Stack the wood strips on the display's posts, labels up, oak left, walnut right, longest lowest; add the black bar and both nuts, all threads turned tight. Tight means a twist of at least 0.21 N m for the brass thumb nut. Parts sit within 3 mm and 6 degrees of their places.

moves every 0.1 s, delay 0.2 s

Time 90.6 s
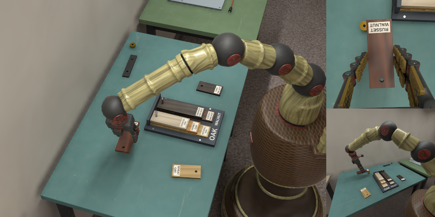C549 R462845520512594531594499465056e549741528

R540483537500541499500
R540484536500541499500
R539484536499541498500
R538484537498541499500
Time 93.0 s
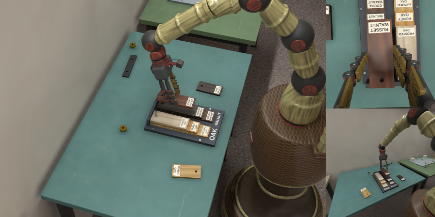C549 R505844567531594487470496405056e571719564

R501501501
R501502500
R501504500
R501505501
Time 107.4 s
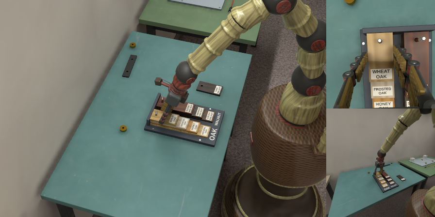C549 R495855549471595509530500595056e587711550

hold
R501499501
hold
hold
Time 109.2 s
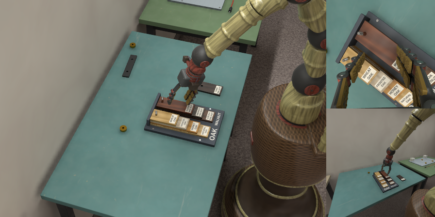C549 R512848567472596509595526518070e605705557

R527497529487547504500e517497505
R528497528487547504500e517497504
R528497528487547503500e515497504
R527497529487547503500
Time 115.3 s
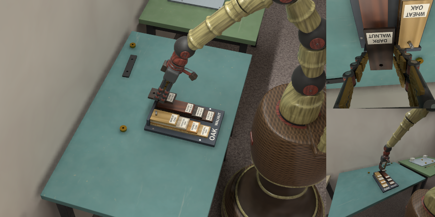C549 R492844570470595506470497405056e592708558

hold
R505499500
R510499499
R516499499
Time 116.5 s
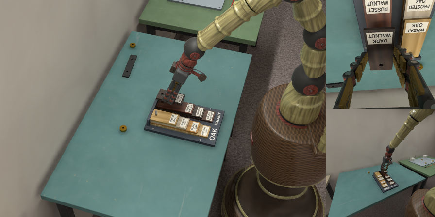C549 R501845569469595506470497405056e598706558

R501505500
R501507501
R502507501
R502504501
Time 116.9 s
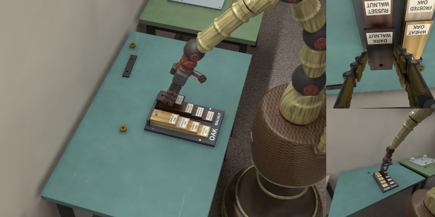C549 R501848569470595506470497405056e596707558

hold
hold
R501503501
R501508501
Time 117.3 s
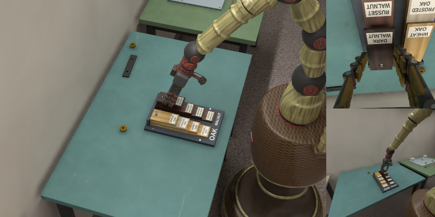C549 R502850569469595506470497405056e596707558

R500510501501500498500
R499509500502500497500
R499506500502500497500
R500503500501500499514
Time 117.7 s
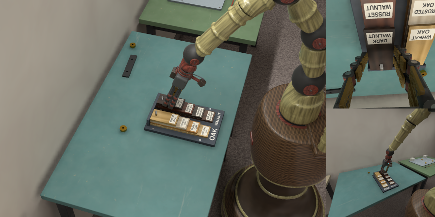C549 R501854569472596508470499404056e592709558

R501500500
hold
hold
hold
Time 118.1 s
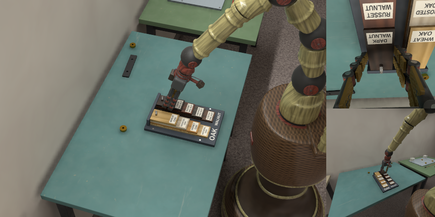C549 R501855569473596509470500404061e590710558

hold
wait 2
R501491501
R500483503499501500500
R496471508498505499500
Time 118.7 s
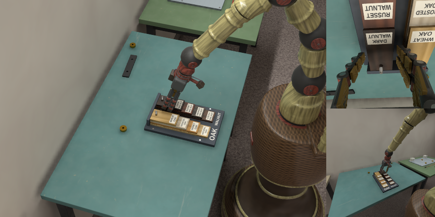C549 R501855569473596509471500404070e591709558

R490466517497510498476
R478471532494519498500
R469485546492527497500
R463502554491532496500
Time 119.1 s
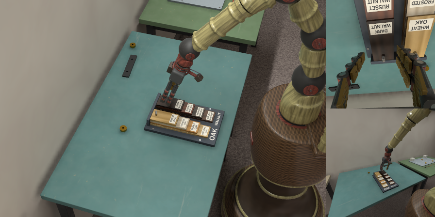C549 R498843573475596508461497408070e593707560

R462512556492533496500
R463517555493533496500
R464517555494534497500
R463518554495534497500
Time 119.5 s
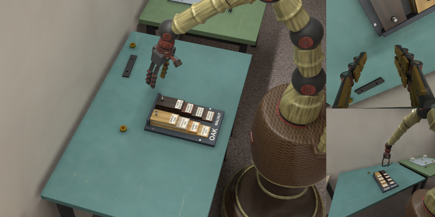C549 R483845595484599505424491435054e575717571

R463518554496534496500
R463518553496533496500
R465517551497532496500
R470515544498528496500
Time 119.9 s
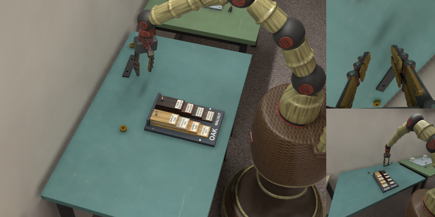C549 R467853618493600502402494479046e557735585

R476512535500523497500
R484507523500516499500
R490502513501510500500
R496499506
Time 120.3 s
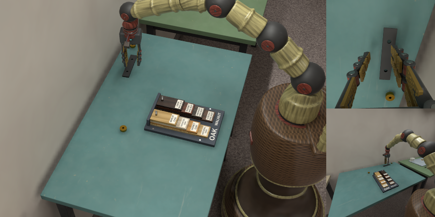C549 R455860636500600500401500517046e546753595

R499499500501501500500
R501499499
hold
hold
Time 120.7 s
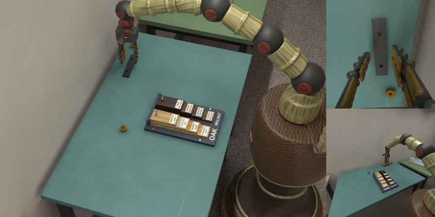C549 R454861638500600500403500523046e544755596

hold
R501497498
R502497497
hold
hold
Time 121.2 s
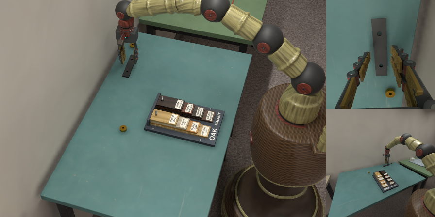C549 R454861638500600500403500522046e544755596

hold
R501506499
R500512499500500500460
R501515499500500500460
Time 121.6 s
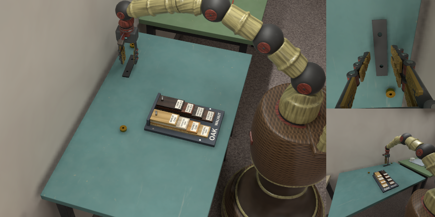C549 R454861638500600500403500522046e544755596

R501510499500500501460
R501505499
hold
R502498499500500500460
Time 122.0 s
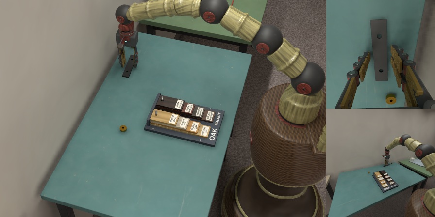C549 R454867638500600500403500522046e543758596

R502497499500500500463
hold
R501498499
hold
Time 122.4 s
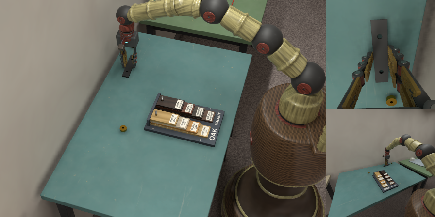C549 R454867638500600500403500522032e543757596

hold
hold
R501494498
R502489496
R506485486
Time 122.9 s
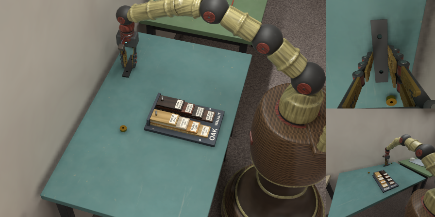C549 R454867638500600500403500522031e543757596

R511485474
R517484460501501499500
R520482450
R523483443501502498500
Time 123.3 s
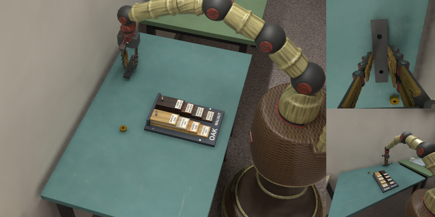C549 R457861628500600500403500523031e547748590

R524483441
R524484440500502499500
R524484440500502499500
R524484440500502498500
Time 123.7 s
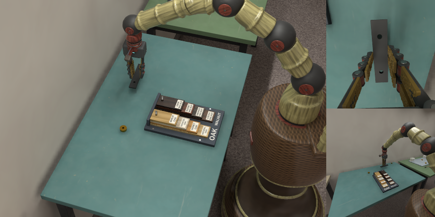C549 R466855604501600502403500525031e555734577

R523484440
R522484441499501499500
R522485445500502499500
R520487453
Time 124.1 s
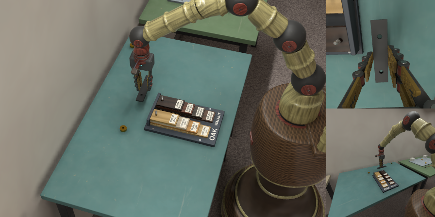C549 R475849580502600503404501527031e564724565

R516489462499501498500
R510492475
R506495486499501499500
R503497495
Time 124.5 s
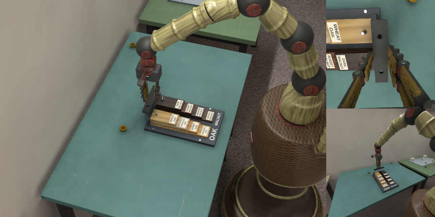C549 R481845563504600503404503529031e569720557

hold
hold
hold
hold
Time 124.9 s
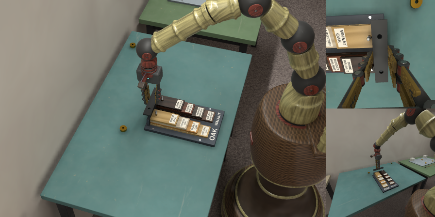C549 R482845561504600503405503530031e570719557

hold
R501499501
R501499502
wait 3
R504499500
R508499500
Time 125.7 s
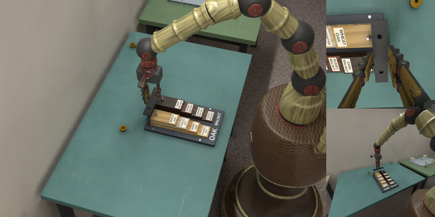C549 R482845562504600503405503530031e570719557

R513499500
R515498501
R514499501
R511500501
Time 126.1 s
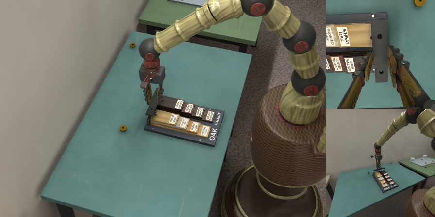C549 R486845562504600503405503530031e573718557

R507500500
hold
R501500500
R501502501
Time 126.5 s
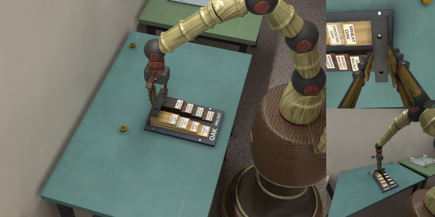C549 R489845561504600503405503530031e574717557

R502504501
R501506501
R501507500
R500508500
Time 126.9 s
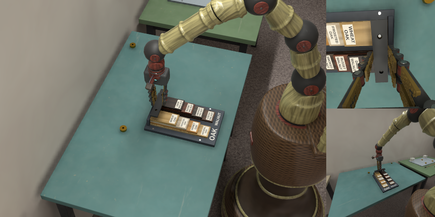C549 R489848561504600503405503530031e573717557

R500504500500500501500
hold
hold
R501501501
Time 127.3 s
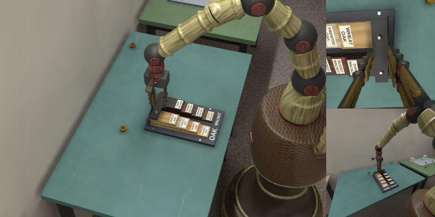C549 R489850561504600503405503530031e572718557

R501505501
R502506501498500502500
R502504502497500503500
R503501502497500504500
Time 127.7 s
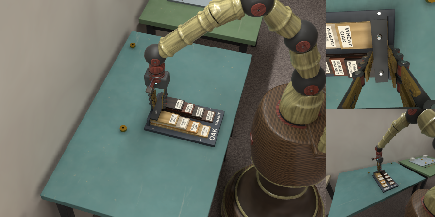C549 R489852561503600502404502530031e572719557

R502500502498500502515
R501499501499500501500
hold
hold
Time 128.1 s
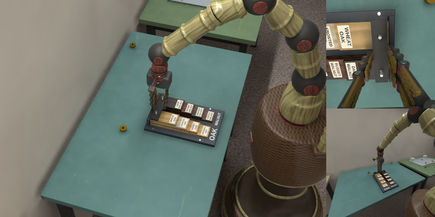C549 R489853562499600499404500530032e573718558

hold
hold
hold
hold
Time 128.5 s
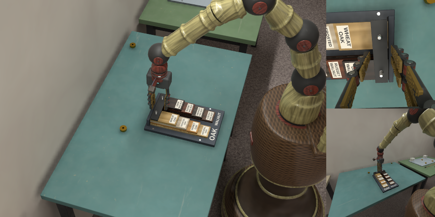C549 R489853562499600499404500530046e573718558

R501493500
R500486500500497500500
R496481498500487500500
R492482495500476500497
R486488493501464500500
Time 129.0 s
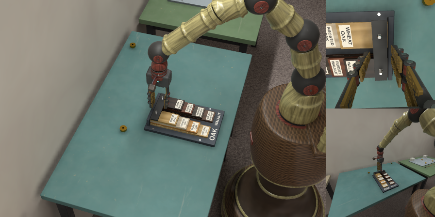C549 R489849561499600499403500522047e575717558

R483494491501456500500
R482499490500452500500
R482502490500452501500
R482503491500451501500
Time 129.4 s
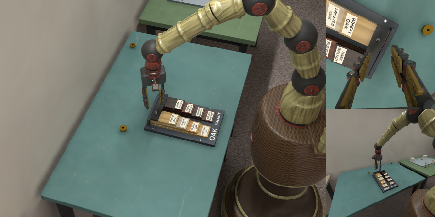C549 R482846558500600499406500465045e571719556

R482503491501451501500
R482503491501451501500
R482503490500451500500
R482503490500451500500
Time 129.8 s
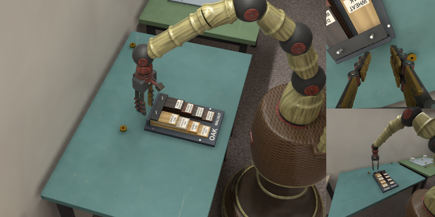C549 R473848554500600500452500413043e565723554

R481504491500451501500
R481503491500451501500
R482503491500451501500
R482503490501451501500
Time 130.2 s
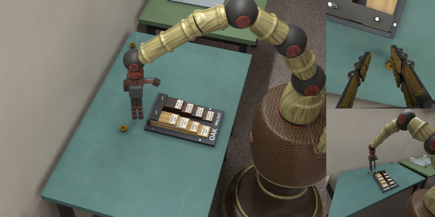C549 R465850550500600500520500402043e558729552

R482504490501451500500
R482506491500452500500
R483509492500454500500
R486511493500461501500
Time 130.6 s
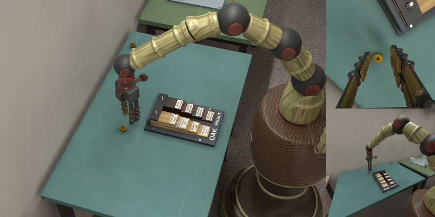C549 R457853545501600500578500438043e552735550

R489513494500469501500
R494514497500481501500
R498512499500491501500
R500506501
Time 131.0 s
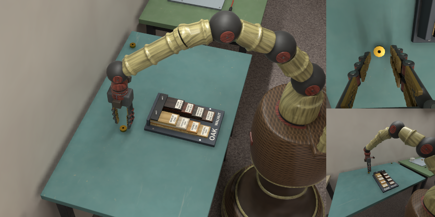C549 R452859543500600500598500479043e547741549

R501500501
R501498501500500500500
hold
hold
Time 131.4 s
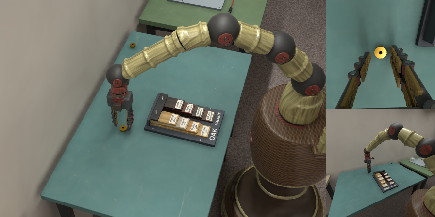C549 R452861542500600500598500481044e546742548

R501505501500499500500
R501511502500499500460
R501513502499499500460
R501510501499499501460
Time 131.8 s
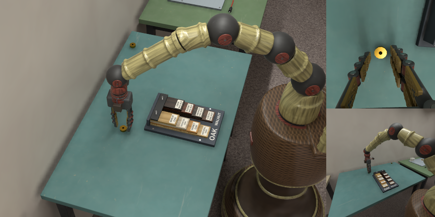C549 R452864543500600501598500482044e545743548

R501505501
R502501500500500500460
R501498501500500500465
hold
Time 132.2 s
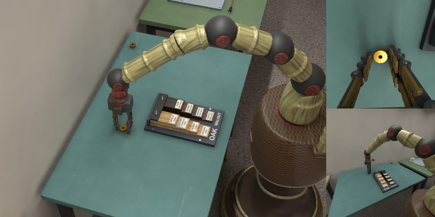C549 R452867543500600500599500483029e544744549

R501498501
hold
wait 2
R502492501
R503484502500498500500
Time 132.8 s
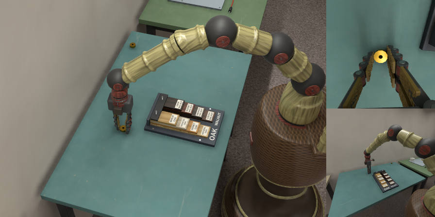C549 R452867543500600500599500483028e544744549

R511471504500488500500
R521464506500476500500
R530462509500464500500
R537467511500456500500
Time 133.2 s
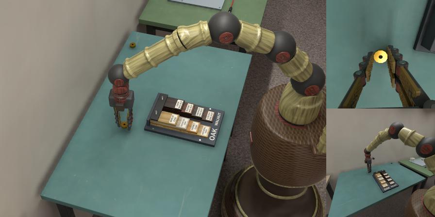C549 R456857544499600500600501500028e550737549

R539473512500452499500
R539476512500451499500
R538481511501452499500
R537485511501454499500
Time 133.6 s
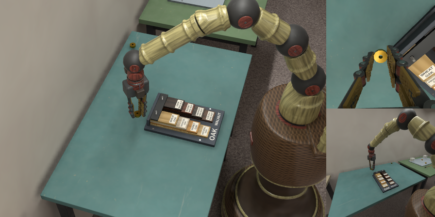C549 R471846548499600499579501561028e564724552

R532491510500461499500
R526497508500469499500
R516505505500480499500
R508507503500489499500
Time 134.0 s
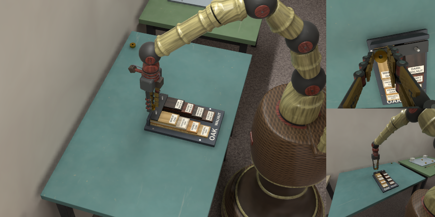C549 R484842551500600499534501594028e575717553

R503506502
Re493497499
R502498501
hold
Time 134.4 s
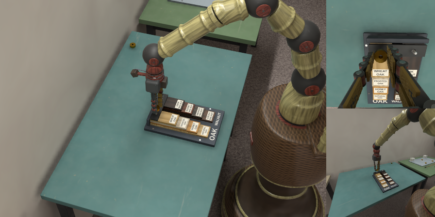C549 R486845552501600499524501597028e574717554

hold
R501501501
R500503501501500501500
R500505501
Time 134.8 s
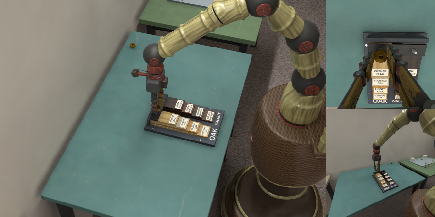C549 R486845552501600499525501597028e574717554

R501505501
R502505501
R501504501
hold
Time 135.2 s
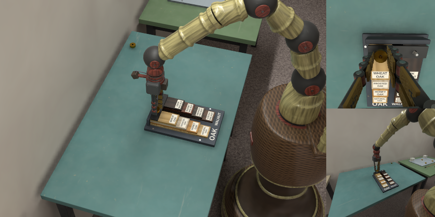C549 R486848552500600500524500597028e573718553

hold
hold
R501500501
R501502501
R501503501
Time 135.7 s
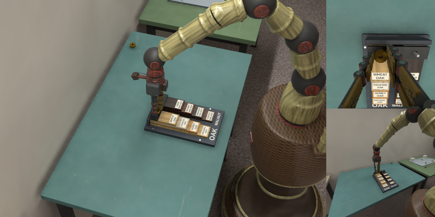C549 R486849552500600500524500597028e573718553

R501502501500502500500
R501501501500513500500
R501500501500527500500
R501500501500542500500
